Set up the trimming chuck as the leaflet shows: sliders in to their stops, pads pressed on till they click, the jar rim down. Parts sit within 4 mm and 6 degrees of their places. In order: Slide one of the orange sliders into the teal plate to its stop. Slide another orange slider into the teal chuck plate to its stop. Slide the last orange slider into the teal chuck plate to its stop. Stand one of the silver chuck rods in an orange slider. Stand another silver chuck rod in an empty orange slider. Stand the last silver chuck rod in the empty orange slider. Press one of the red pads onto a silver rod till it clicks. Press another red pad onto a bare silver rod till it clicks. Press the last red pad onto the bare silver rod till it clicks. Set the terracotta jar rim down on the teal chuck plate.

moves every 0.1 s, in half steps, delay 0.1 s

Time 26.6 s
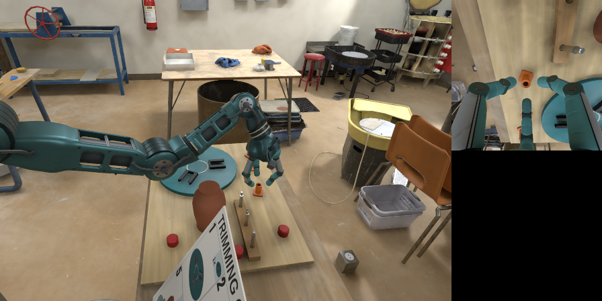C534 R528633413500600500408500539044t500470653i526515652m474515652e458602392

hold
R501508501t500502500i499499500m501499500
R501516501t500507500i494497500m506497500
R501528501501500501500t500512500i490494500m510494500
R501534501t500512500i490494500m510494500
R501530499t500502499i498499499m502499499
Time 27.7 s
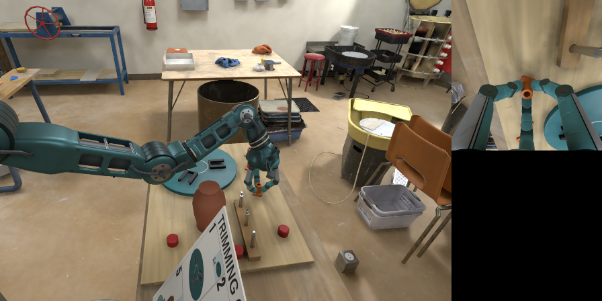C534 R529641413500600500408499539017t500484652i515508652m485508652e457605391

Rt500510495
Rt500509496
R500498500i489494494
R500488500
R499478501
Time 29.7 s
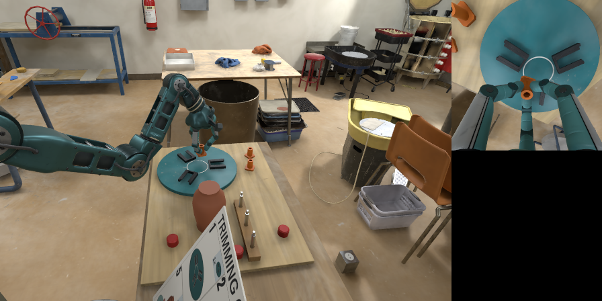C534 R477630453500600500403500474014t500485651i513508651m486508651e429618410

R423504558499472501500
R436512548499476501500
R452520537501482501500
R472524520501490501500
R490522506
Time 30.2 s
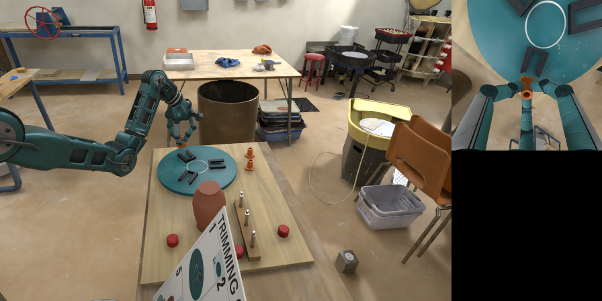C534 R460632465500600500411500455014t500485651i513508651m486508651e421619414

R499514501
hold
hold
hold
R501508499500498500500
R503516497
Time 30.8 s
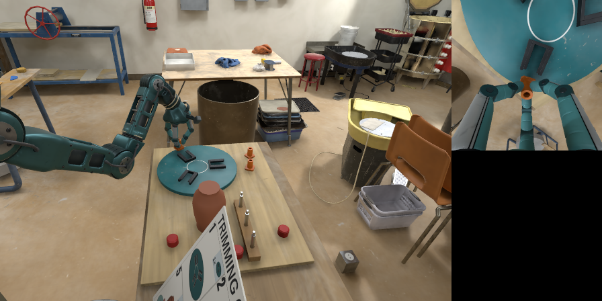C534 R459636466500600500412500453014t500485651i513508651m486508651e420621413

R508518491
R514512482
R520506474
R525502470
R526500469
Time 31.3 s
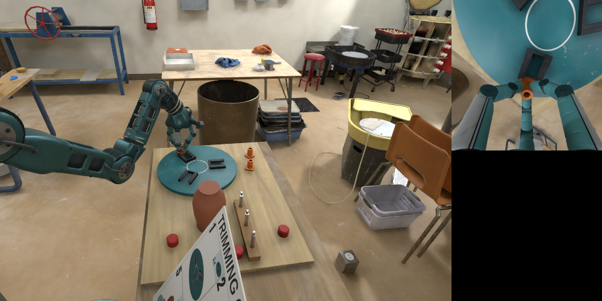C534 R462639462500600500412500452014t500485651i513508651m486508651e422624409

R525500470
R521500476
R514500482
R509500486
R508500491
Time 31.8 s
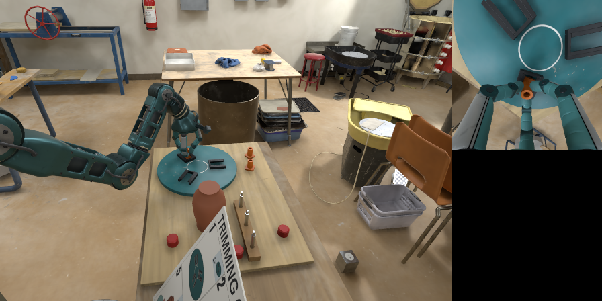C534 R468639455500600500412500452014t500485651i513508651m486508651e425625406

hold
R501500499
hold
hold
Rt500504498i495497497m506496496
R501498499t500499500i499500500m501500500
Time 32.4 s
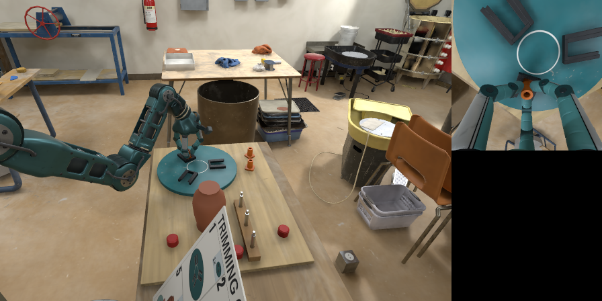C534 R468639454500600500412500452014t500485651i513508651m486508651e425625406

Ri501500500m499500500
R500494500t500498500i501501500m499501500
R500484500t500498500i502501500m498501500
R503472500t500497500i502501500m498501500
R510452502501500499500t500491501i508505501m492505501
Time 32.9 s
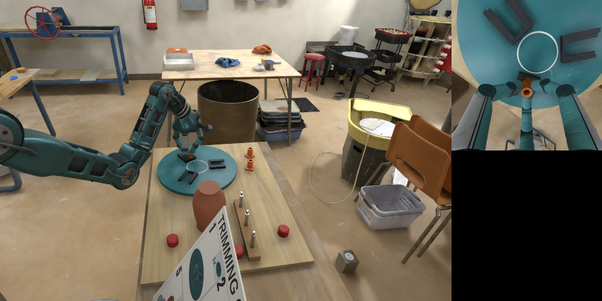C534 R468636454500600500412500453020t500483651i515509651m484509651e425624406

R522440504t500489501i509505501m491505501
R552448510502500496500t500490501i508505501
R580464515503500495500
R598484517503498495500i503502500m498501500
R607500518505498493500i502501500
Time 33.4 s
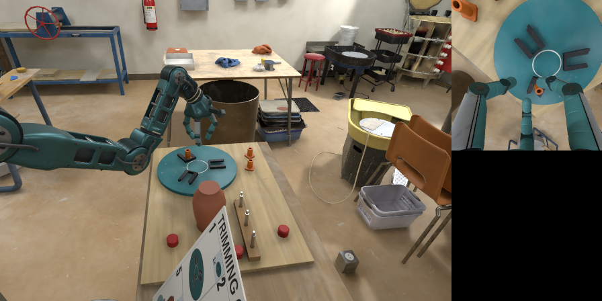C534 R485624457503600502412504452042t500470652i525514652m475515652e436612411

R608508519505500493500
R606510521503500492500
R606510521505500490500
R605514519506500492500
R595522517506500492500
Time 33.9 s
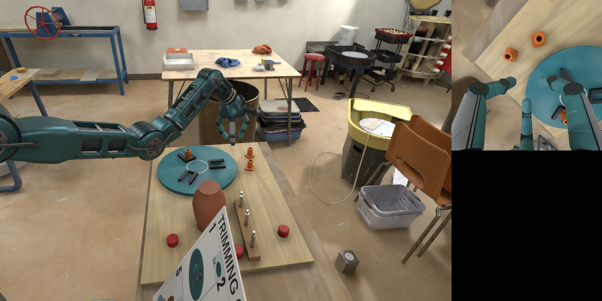C534 R514627463509599505413510452044t500470652i526515652m474515652e449596410

R579528513505500493500
R546530510503500495500
R518526505
R504518502
hold
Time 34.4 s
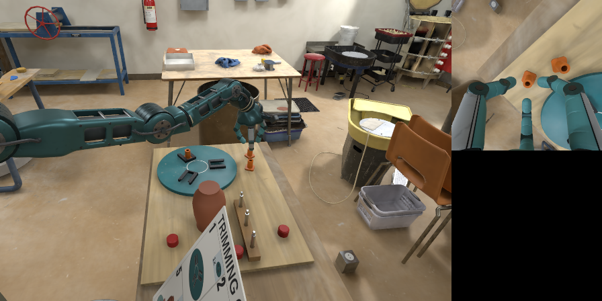C534 R526633465512599507413514452044t500470652i526515652m474515652e454586410

hold
hold
R499508501t500506500i496498500m504498500
R499516501t500511500i491495500m509495500
R499526501t500512500i490494500m510494500
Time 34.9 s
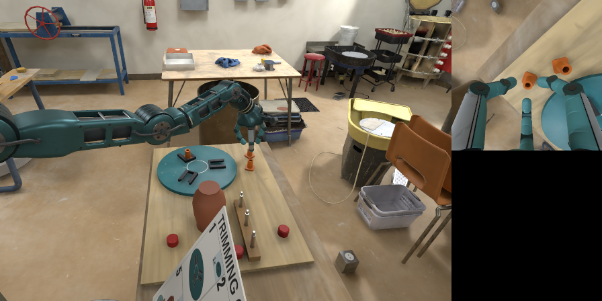C534 R526635465512599507413514452036t500475653i523513652m477513652e453587410

R499532501t500505500i490494500m510494500
R499528501t500505500i496498500m504498500
R500518500i496498500m503498500
R500508500t500505498i497498498m504498498
Rt500508496i491495495m509495495
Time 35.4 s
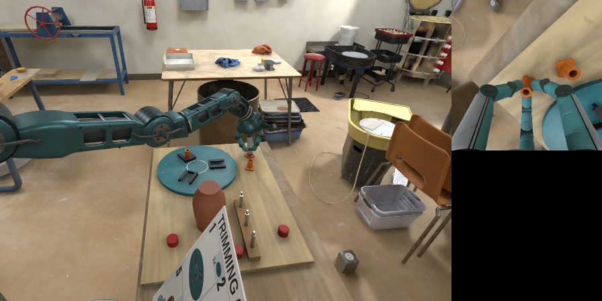C534 R526641465512599507413514452017t500484653i515508652m485508653e453589410

Rt500511494i486492492m515492491
hold
R500500500
hold
R500498500
R500490500
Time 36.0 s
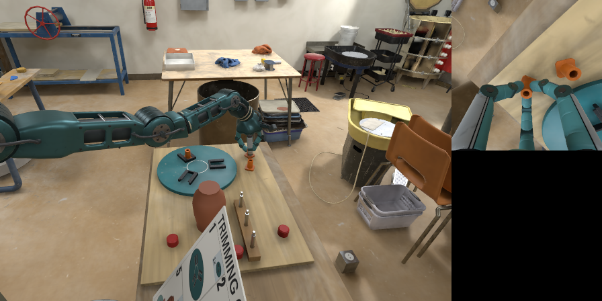C534 R526641465512599507413514452014t500485651i513508651m486508652e453589410

R499478499
R493464493500506500500
R484456485500516500500
R468460470500528500500
R453472453499540501500
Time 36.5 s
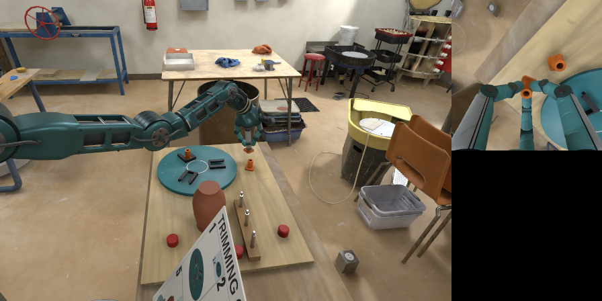C534 R522632461513599506408515463014t500485651i513508651m486508652e450595409

R445486447499546501500
R445494447499548501500
R455508455499540501500
R467518465499530501500
R481524482499518501500t500509496i487494493m514492492
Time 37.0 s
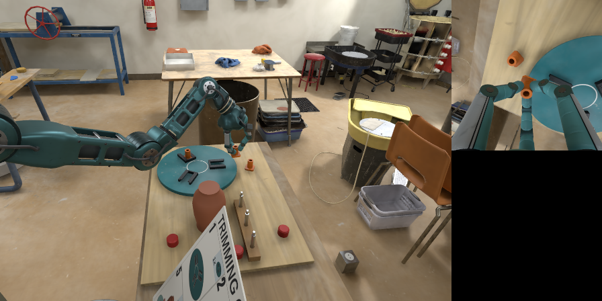C534 R510631449514599501401514497014t500485651i513508651m486508652e444607408

R492524494i487494493
R499514499i487494493
R500504500i487494493
Ri487494493
Ri487495493
R500502500i487495494
R499508499501498501500i487495494
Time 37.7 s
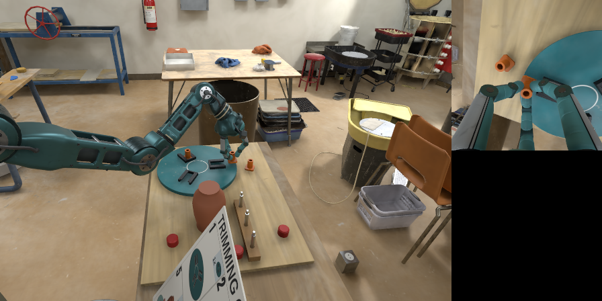C534 R508635448514599500401514502014t500485651i513508651m486508652e441611407

R495516497502498506500i487495494
R488516495502498506500i487495493
R480514496i487495493m515492492
R471508494i487495493
R462502493i487495493
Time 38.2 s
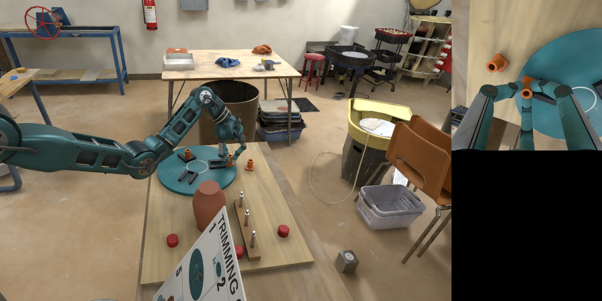C534 R506638447511599502401511501014t500485651i513508651m486508652e440614405

R459500493i487495494
R462500493i487495494
R468500494i487495494
R475500496i487495493
R482502497i487495493
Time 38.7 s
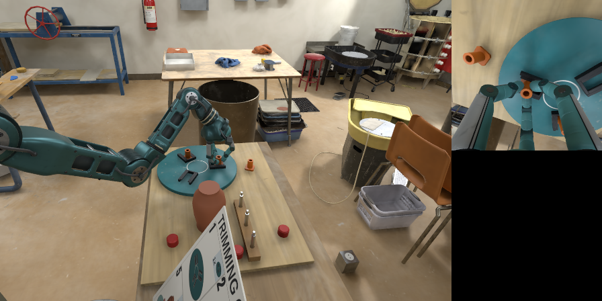C534 R495638445511599502401511501014t500485651i513508651m486508652e434620404

R487502498i487495493
Ri487496493
Ri487496493
Ri487496493
Ri487496494
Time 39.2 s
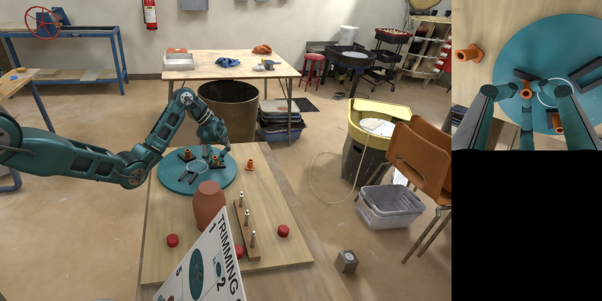C534 R493638445511599502401511501014t500485651i513507651m486508652e433621404

Rt500507497i490497495m511494494
Rt500502499i497499499m504498498
R500498500t500499500i501500500m499500500
Rt500499500i501501500m499501500
R499494499t500498500i501501500m499501500
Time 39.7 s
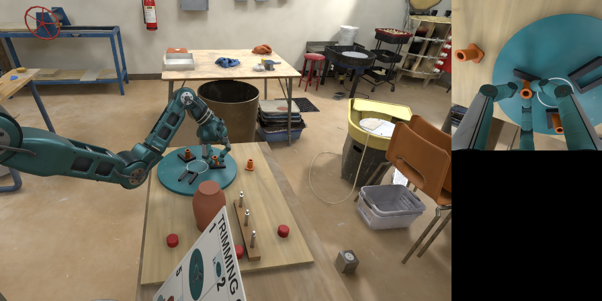C534 R493638445511599502401511501017t500484652i514508652m485509652e433621404

R500486500t500498500i502501500m498501500
R501474501t500494500i505503500m495503500
R508462501500498500500t500488500i510506500m490506500
R523454501500496503500i510506501
R552460502500492506500
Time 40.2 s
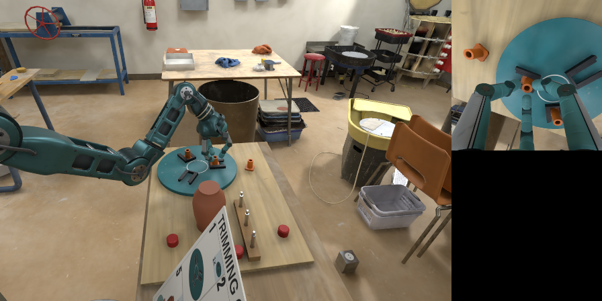C534 R494631445511599502401511500033t500474652i521512651m478513652e437616406

R579476502498488507500
R596492503498486510500
R602502503498486510500
R589516504498488507500
R569524503500490506500
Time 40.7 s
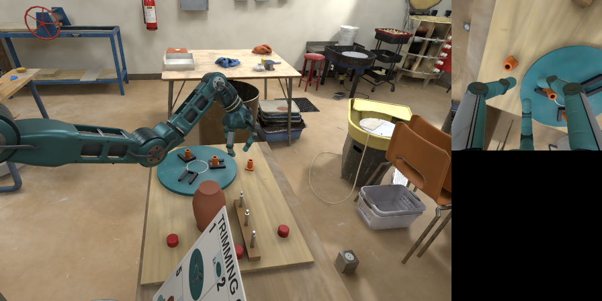C534 R517628446502600500401502489043t500470652i526515652m474515652e453596406

R541528501501494501500
R517524501
R504516502501498499500
hold
hold
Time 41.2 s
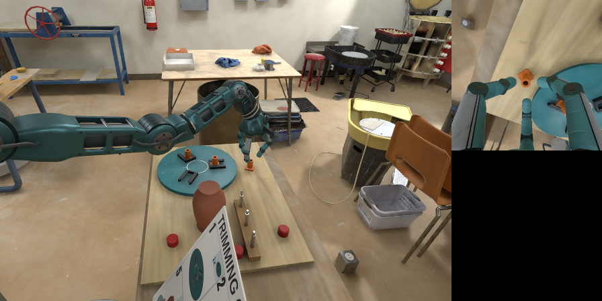C534 R524633446500600500401500484043t500470652i526515652m474515652e456591405

hold
R500506500t500504500i495497500m504498500
R500514500500502500500t500510500i491495500m509495500
R500526500t500511500i490494500m510495500
R500532500t500511500i491495500m510494500
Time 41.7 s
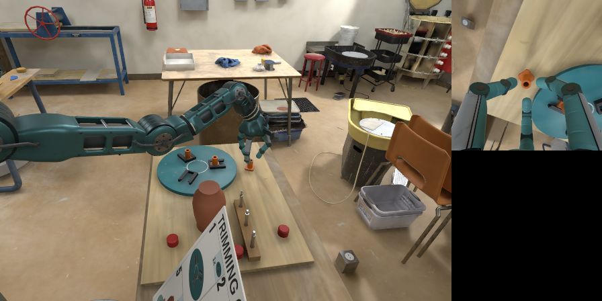C534 R524635446500600500401500485031t500476652i521512653m479512652e455593405

R500528500t500502499i495497498m504498498
R500518500501500499500t500500501i498499500m501500500
R500508500t500500501i498499499m501499500
Rt500506498i493496497m507496497
Rt500510496i488493494m513493494
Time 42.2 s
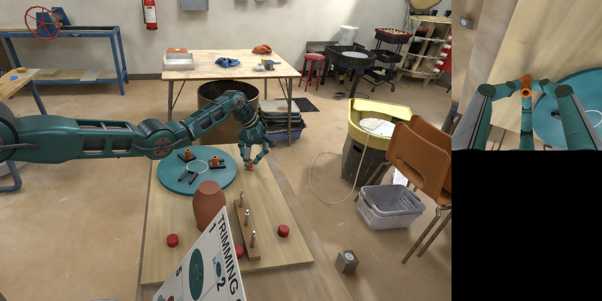C534 R524641446500600500401500485018t500482653i514508652m485509652e455595404

R500500500t500512494i486492492m514492492
Rt500511495m513493493
Ri488493493
hold
R500492500e501490501
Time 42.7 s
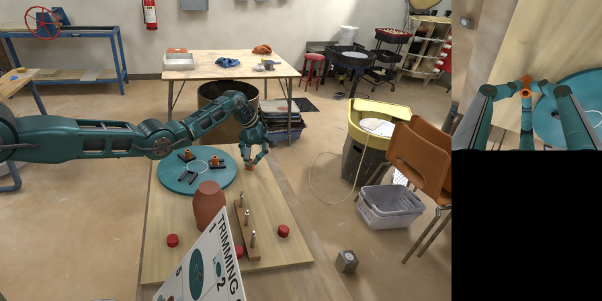C534 R524641446500600501401500485014t500484652i512507651m487508651e455595404

R500478500e501478501
R500464500e501464501
R500454500e501456501
R500444500e501452501
R499450499e501456501
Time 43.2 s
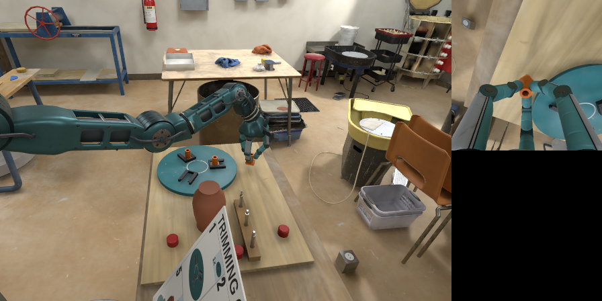C534 R524632446500600500401500485014t500484652i512507651m487508651e455585404

R500456500e500456500
R500458500e500456500
R500456500e500456500
R500456500e500456500
R500458500e500456500
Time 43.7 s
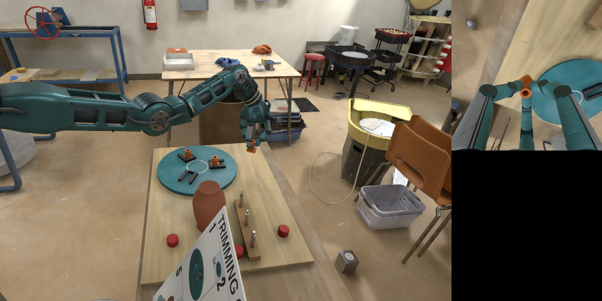C534 R524619446500600501401500485014t500484652i512507651m487508651e455573404

R500460500e500458500
R500468500e500462500
R500480500e499472499
hold
hold
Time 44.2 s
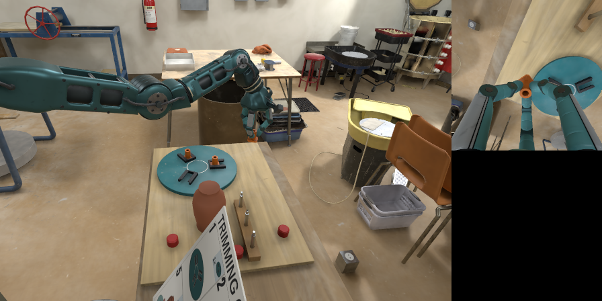C534 R525611446500600501401500485014t500484652i512507651m487508651e455565404

hold
hold
R489500494
R474504486500502500500i489492494m511492494
R453512474i489492494m511492494
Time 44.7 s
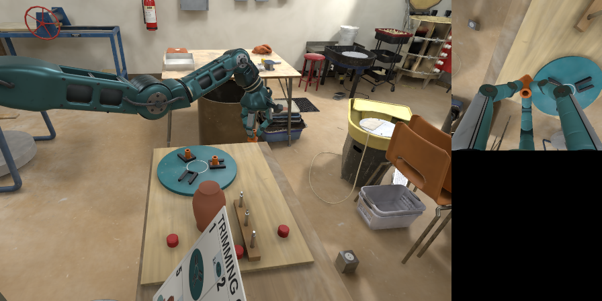C534 R523611445500600501401500485014t500484652i512507651m487508651e453570403

R436516463500502500500i489492494m511492494
R419520454499502501500i489492493m511492494
R410522449499504501500i489492493m511492494
R405524447499504501500i489492493m511492494
R405524447499504501500i489492493m511492493
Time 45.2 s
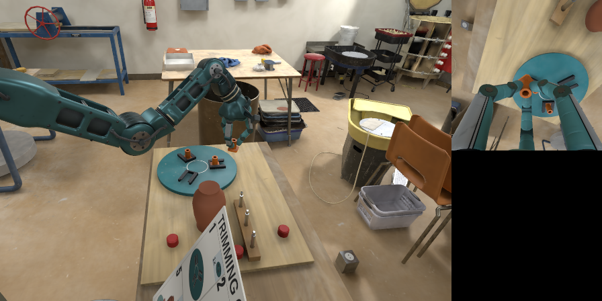C534 R503616434501600501401501488014t500484652i512507651m487508651e438594395

R405522447i489492493m511492493
R407524449499504501500i489492493m511492493
R408528448i489492493m511492494
R411532448500504503500i489492493m511492494
R425540457i489492493m511492494
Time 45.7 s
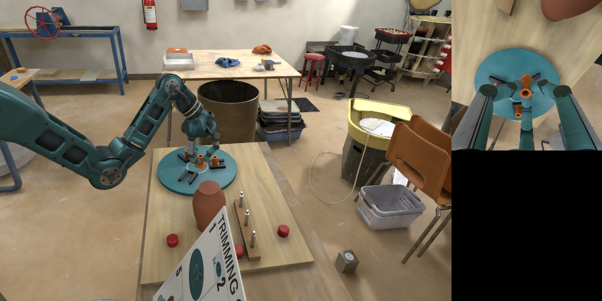C534 R477623419501600501400501491014t500484652i512507651m487507651e420610383

R442550468499502501500i489491493m511492493
R468546482i489491493m511492493
R488532495i489491493m511491493
R499516501499500501500i489491494m511492494
Ri489491493m511491494
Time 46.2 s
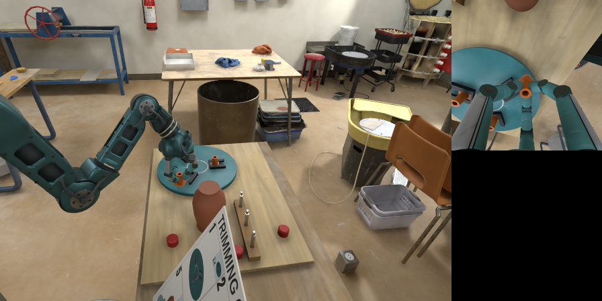C534 R466634413501600500400501493014t500484652i512507651m487507651e410615375

Ri489491493m511491494
Ri489491493m511491493
R501502499i489491493m511491493
R501510499500502500500i489491493m511491493
R501518501500504500500i489491493m511491493
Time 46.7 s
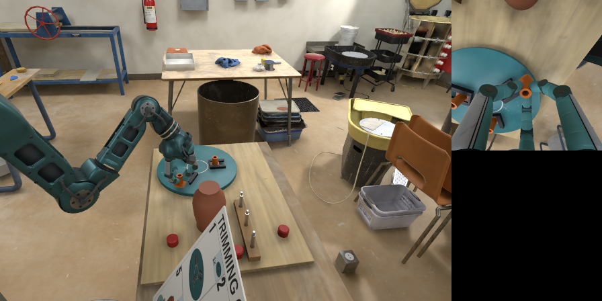C534 R467634413500600500400500493014t500484652i512507651m487507651e410615375

R505518509500504500500i489491493m511491493
R509514519i489491493m511491493
R511506530i489491493m511491493
R513502536i489491493m511491493
R516500539i489490493m510491494
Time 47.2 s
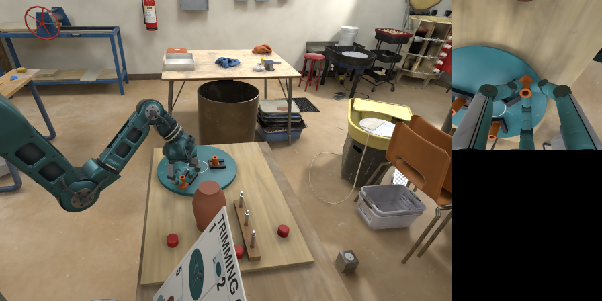C534 R469638418500600500400500495014t500484652i512507651m487507651e412614378

R515502538i489490493m510491494
R512500532i489490493m510491494
R508500525i489490493m510491494
R507500517i489490493m510491494
R505500512i489490493m510491493
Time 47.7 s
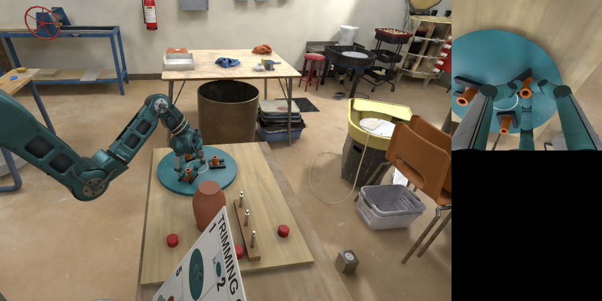C534 R472638426500600500400500495014t500484652i512507651m487507651e415612383

R502500506i489490493m510491493
Ri489490493m510491494
Ri489490493m510491494
Ri489490493m510491494
Rt500508496i492492495m508493495
Rt500503499i497497499m503498499
R500498500t500499500i501500500m499500500
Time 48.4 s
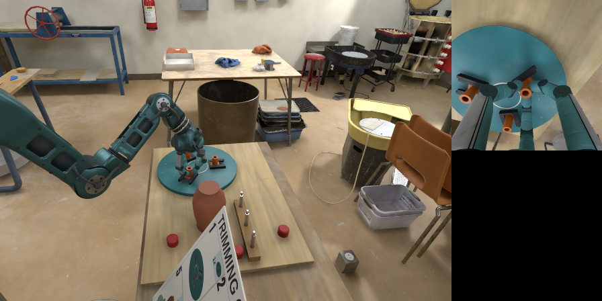C534 R472638428500600500400500495014t500483652i512507652m487508651e415611384

R500496500t500499500i501501500m499501500
R501494501t500498500i502501500m499501500
R500486500t500498500m498501500
R501474499t500496500i503502500m497502500
R510458494500502500500
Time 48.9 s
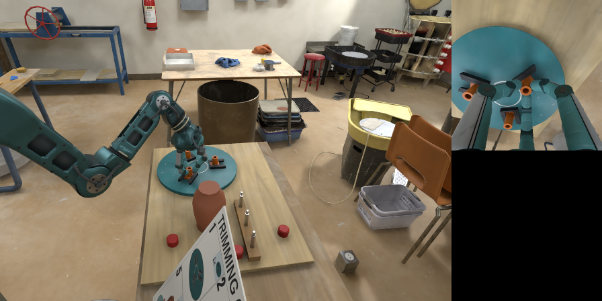C534 R472635428500600500400500495021t500480652i515509652m484509652e416611385

R525450489500506500500i504502500m497502500
R553456475500510500500t500499500i503502500
R578466461501514501500t500499500
R589476453500516503500i502501500m498501500
R594484449499518501500
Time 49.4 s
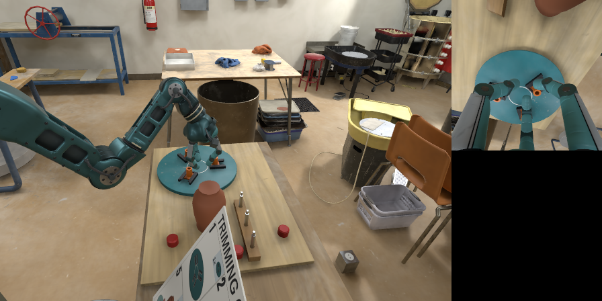C534 R488624420499600500400499505028t500477652i519511652m481511652e429604387

R591488443500520500500m499501501
R585488436500520500500
R574488427499520499500
R566486418500520497500
R554486410500520497500
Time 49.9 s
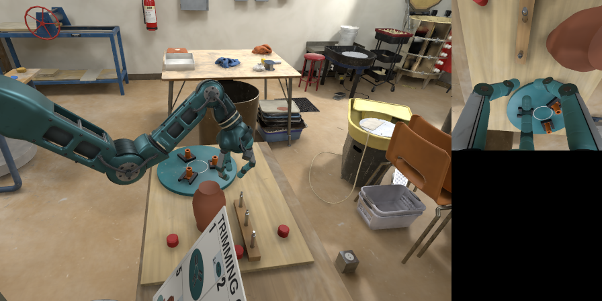C534 R510621401499600500403499524030t500477652i520511652m480512653e443597381

R543488403499520499500
R530488398499518499500
R519488395500518500500
R514494395500518500500
R512502399499518499500
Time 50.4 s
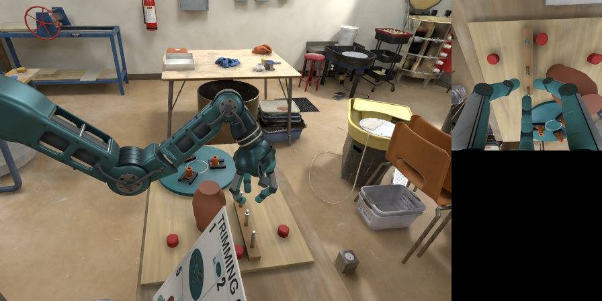C534 R518618373499600501409499541030t500477652i520511652m480512653e448596368

R506522420499514499500
R505538445499510499500
R503538470
R501528492
R500516500
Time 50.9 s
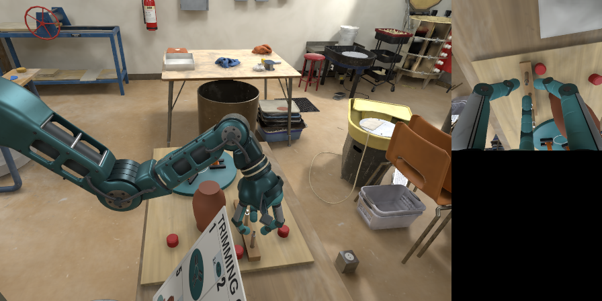C534 R520626359500600500412500548030t500477652i520511652m480512653e446599362

hold
R500500500500500500500
hold
R500500500t500503500i499499501m503498500
R499506501t500505500i497498501m505497500
R499514501i496498500
R499528501t500505500i495497500m505497500
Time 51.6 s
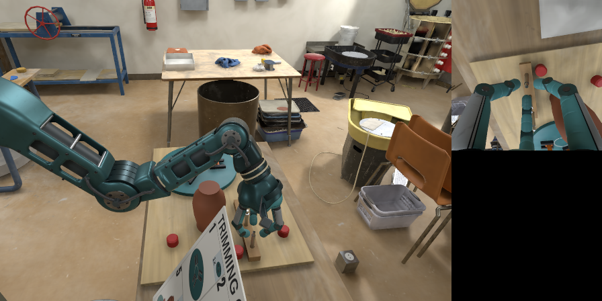C534 R520627360500600500412500548024t500480652i518511653m483510653e445599362

R499536501t500505500i495497500m505497500
R500530500t500505500i495497500m505497500
R500518500t500505500i495497500m505497500
R500510500t500505500i495497499m505497499
Rt500505500i495497499m505497499
